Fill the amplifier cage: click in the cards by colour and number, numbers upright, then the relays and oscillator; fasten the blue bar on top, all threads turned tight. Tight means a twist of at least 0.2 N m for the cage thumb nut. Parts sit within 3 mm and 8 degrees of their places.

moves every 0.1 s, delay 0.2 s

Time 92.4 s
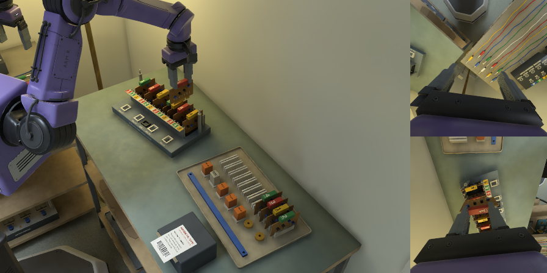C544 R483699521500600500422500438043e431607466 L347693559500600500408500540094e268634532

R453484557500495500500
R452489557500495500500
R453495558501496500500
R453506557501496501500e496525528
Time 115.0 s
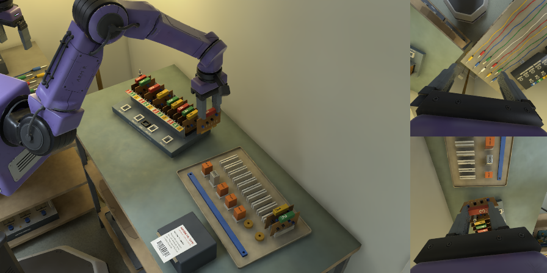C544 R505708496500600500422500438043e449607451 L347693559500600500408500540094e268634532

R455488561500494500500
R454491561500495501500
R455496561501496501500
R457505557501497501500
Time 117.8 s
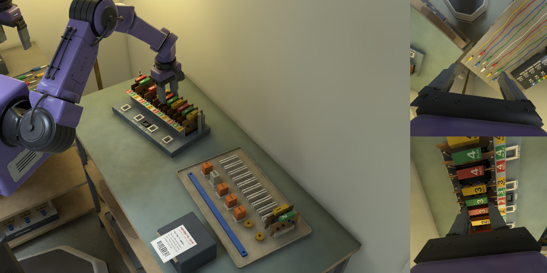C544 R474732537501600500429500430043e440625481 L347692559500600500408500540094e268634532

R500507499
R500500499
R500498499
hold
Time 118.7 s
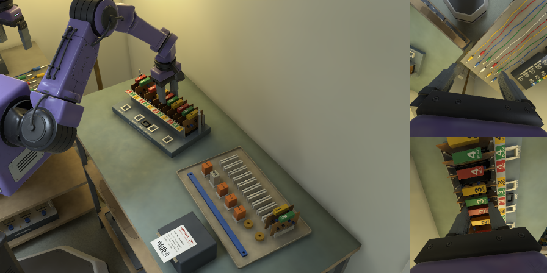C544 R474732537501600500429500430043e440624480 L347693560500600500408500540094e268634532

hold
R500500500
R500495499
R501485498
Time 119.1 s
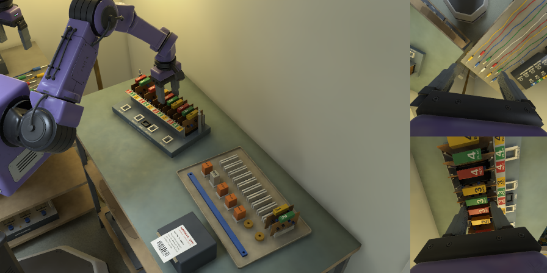C544 R474731537501600500429500430052e440624480 L347693559500600500408500540094e268634532

R506474491
R514468480
R525469466500501500500
R534477454500502501500
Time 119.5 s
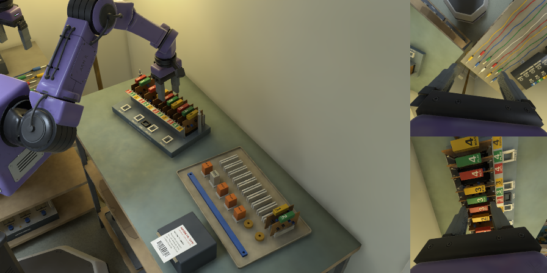C544 R475725534501600500429500430052e440620477 L347693560500600500408500540094e268634532

R539486446499503501500
R542494442499504501500
R543500441499504500500e519490472
R543503441500505500500e520494473
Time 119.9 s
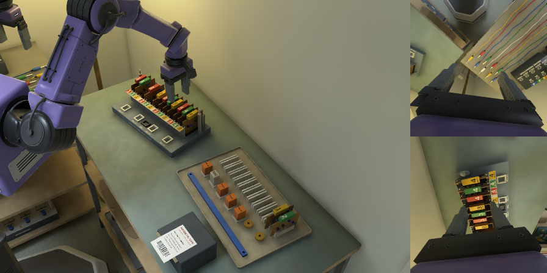C544 R487719519500600500427500432052e445614467 L347693559500600500408500540094e268634532

R543505441500505500500
R543506440500505500500
R543507440499505500503
R543507439499506500500
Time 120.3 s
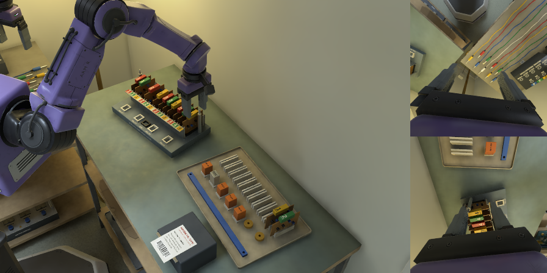C544 R501720501500600500423500436052e452612458 L347693559500600500408500540094e268634532

R543507440499506499500
R543506440500506499500
R543506440500506499500
R543506440500506500500
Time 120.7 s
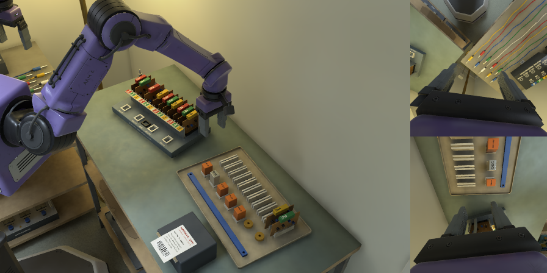C544 R515722482500600500420500441055e460613448 L347693559500600500408500540094e268634532

R543507440500506500500
R543507440499505500500e522515476
R543507440499505500500
R543506441499505499500
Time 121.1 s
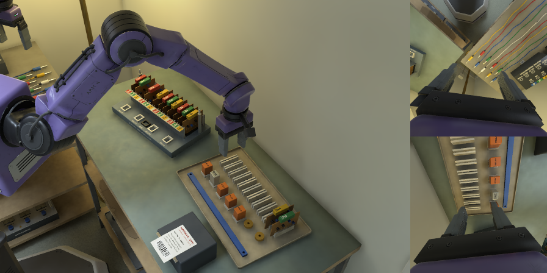C544 R529724463499600500416500446055e467617439 L347693559500600500408500540094e268634532

R543506441500505499500
R543506440500504499500
R542507441500504500500
R541507443
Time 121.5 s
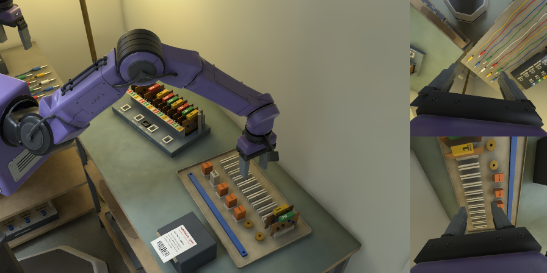C544 R542726444500600500413500450055e474624431 L347693559500600500408500540094e268634532

R536509450
R528510461
R518509474
R510506486
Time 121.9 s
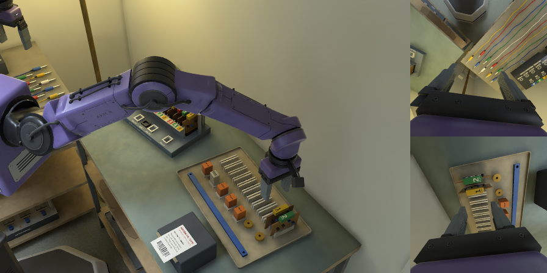C544 R554729428499600500412499452055e481634423 L348693559500600500408500540094e268634532

hold
hold
hold
hold
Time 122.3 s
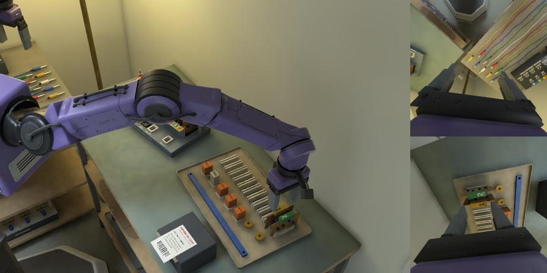C544 R557730424499600500412499452055e482638421 L347693559500600500408500540094e268634532

hold
R499509500
R499517500
R499523500
R500522500
R500516500
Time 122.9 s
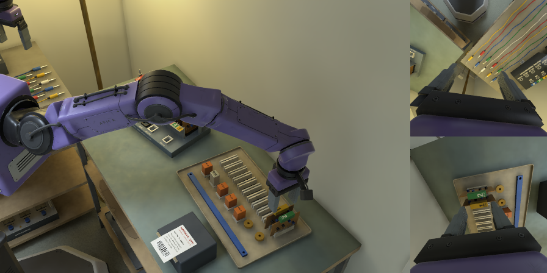C544 R557733424500600500412500452055e483640421 L347693559500600500408500540094e268634532

R500508500500500499500
hold
R499500500500500499475
hold
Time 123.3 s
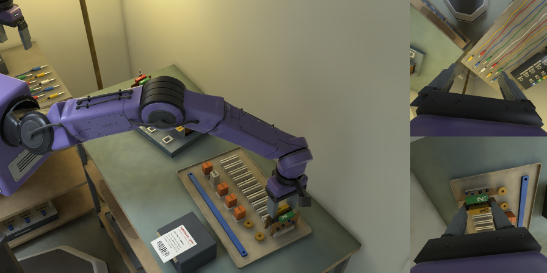C544 R557738424500600500412500452055e484642421 L348693559500600500408500540094e268634532

hold
hold
hold
hold
R500490500
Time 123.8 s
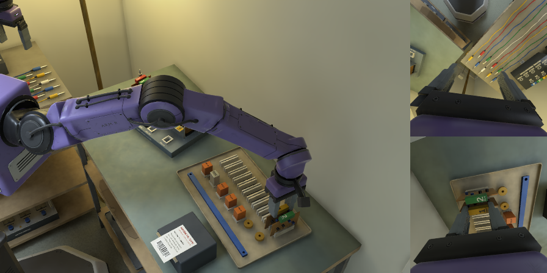C544 R557738424500600500412500452043e484641421 L347693559500600500408500540094e268634532

R499480501
R497471505
R491469512
R480471526500500501500
R470474539
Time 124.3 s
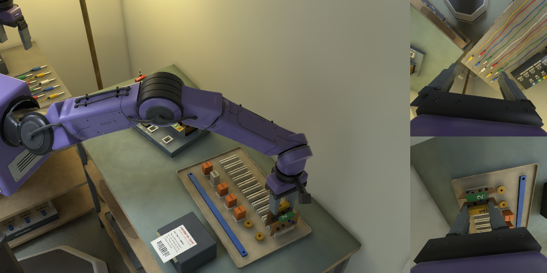C544 R557734425501600500412501452043e482638421 L348693559500600500408500540094e268634532

R462478550
R457480556500499500500
R454482558500498501500
R453483559500497501500
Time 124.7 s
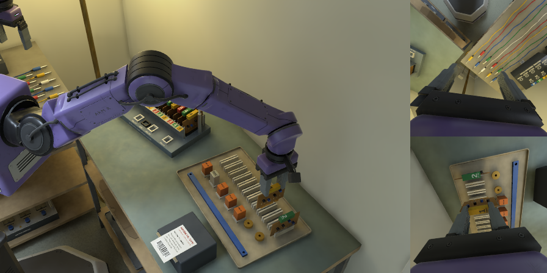C544 R547724437500600500412500452043e475624428 L348693559500600500408500540094e268634532

R453484559500496501500e471472529
R454484560500496500500e470475529
R454484560500496501500e470478528
R454484560501496501500e470481526
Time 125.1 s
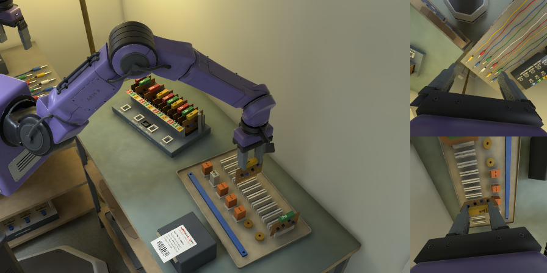C544 R533719455500600499414500449043e465615437 L347693559500600500408500540094e268634532

R453483560501495501500e470484524
R453484559500495501500
R454483559500495500500
R454484560500495500500
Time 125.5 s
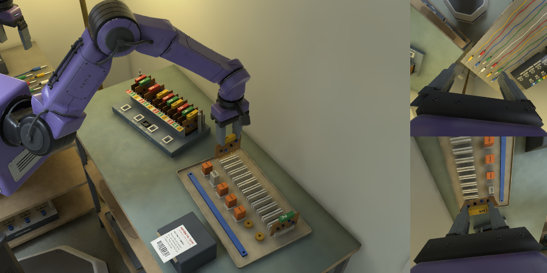C544 R518714474500600500416500445043e456609445 L347693559500600500408500540094e268634532

R454483560500495500500
R454484560500494501500
R454484559500494501500
R454484560501495501500
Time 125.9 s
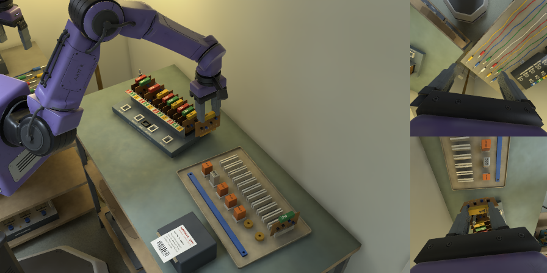C544 R504709493501600499419500441043e446606453 L347693559500600500408500540094e268634532

R454484559501495500500
R454483560501495500500e475502524
R454484560500495500500e476505526
R454486560500495501500e478508527
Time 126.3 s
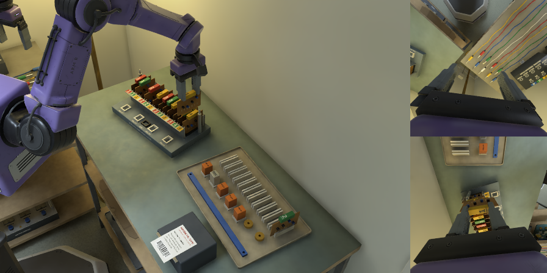C544 R489703512501600500423500436043e439606459 L347693559500600500408500540094e268634532

R453489560500496501500
R453492560501496501500
R453498560501496500500
R454505559
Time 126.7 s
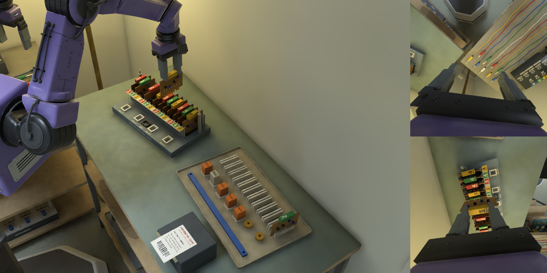C544 R475699531500600499426500433043e432609468 L347693559500600500408500540094e268634532

R458517555
R464528548
R474534533501499501500
R485533520
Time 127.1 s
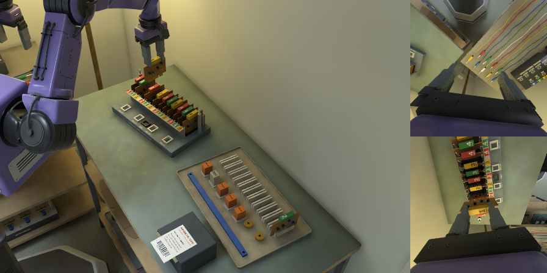C544 R460701549501600499428500430043e428617479 L347693559500600500408500540094e268634532

R494523508
R498512503
hold
hold
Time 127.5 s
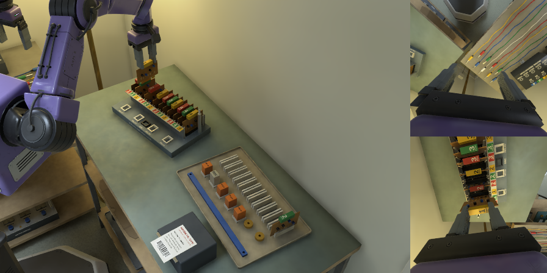C544 R455711556500600500429500430043e428623484 L347693560500600500408500540094e268634532

hold
hold
R501510499499500499500
R501519499
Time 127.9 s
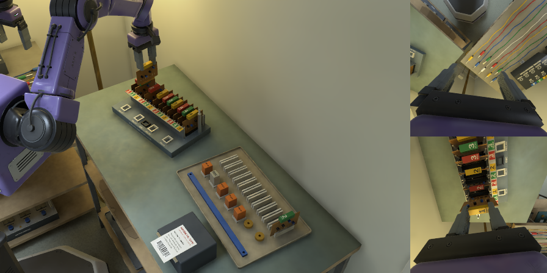C544 R455711556500600500429500430043e428623484 L347693560500600500408500540094e268634532

R501528499
R501531500499500499500e498514510
R501529500
R500525499
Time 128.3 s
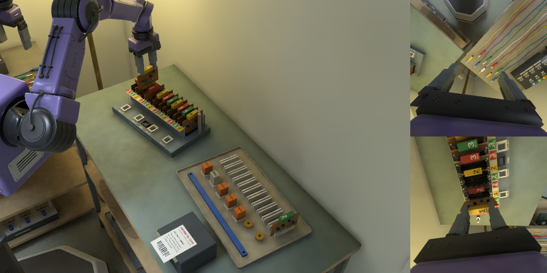C544 R455718556501600499429500430043e428626486 L347693559500600500408500540094e268634532

R500522499
R500521499
R500520500
R500519500
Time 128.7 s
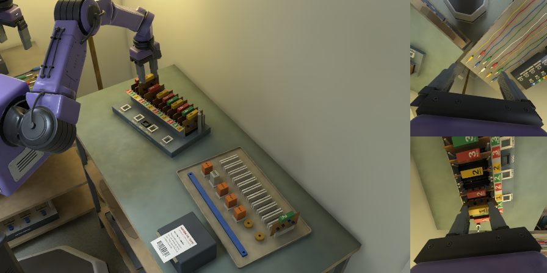C544 R455726556501600499429500430043e428629488 L347693559500600500408500540094e268634532

R500518500
R500517500
R500514500
R500514500
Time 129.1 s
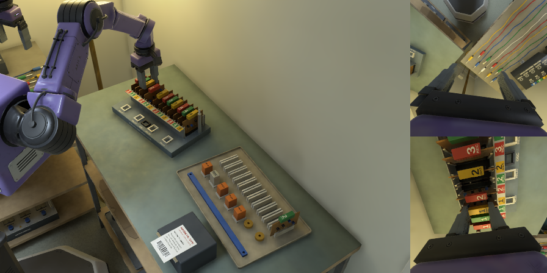C544 R455732556501600499429500430043e428632490 L347693559500600500408500540094e268634532

hold
R500513500
R500506500
R500500500
R500498500
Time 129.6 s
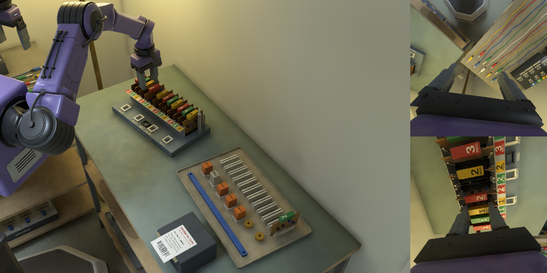C544 R455732556501600499429500430043e429633490 L347693559500600500408500540094e268634532

hold
hold
hold
hold
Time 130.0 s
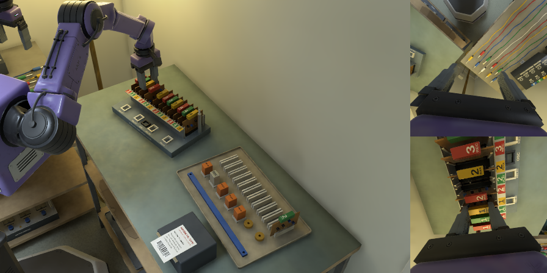C544 R455732556501600499429500430043e428632490 L347693560500600500408500540094e268634532

R500498500500500500510
R500498500500500500509
hold
hold
R501495499
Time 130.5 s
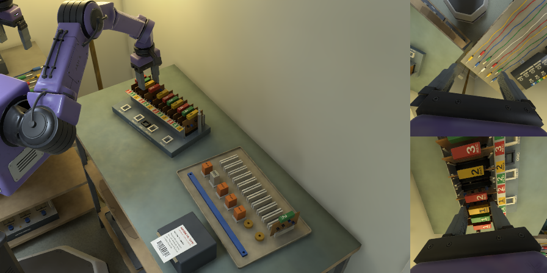C544 R455731556501600499429500430052e428632490 L347693559500600500408500540094e268634532

R501485498
R506474492
R514468481
R524468467e505469476
R534475455500501501500e509468472
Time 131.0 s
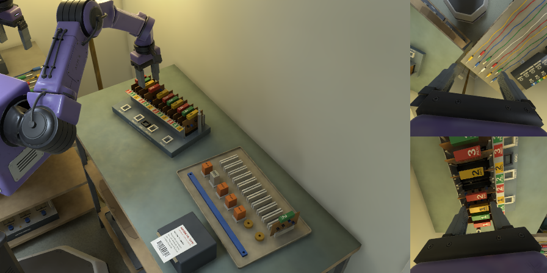C544 R456726555501600499429500430052e429628487 L347693560500600500408500540094e268634532

R539484447500502501500
R542493443
R543498442500503500500
R544502442500503500500
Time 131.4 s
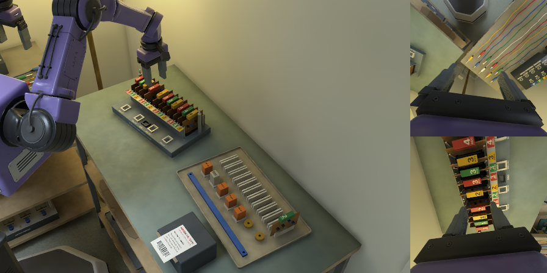C544 R467718541501600499428500431052e432618478 L347693559500600500408500540094e268634532

R543503442500504500500
R543505441500504500500
R543505441499504500500
R543505441499504500500e522494476
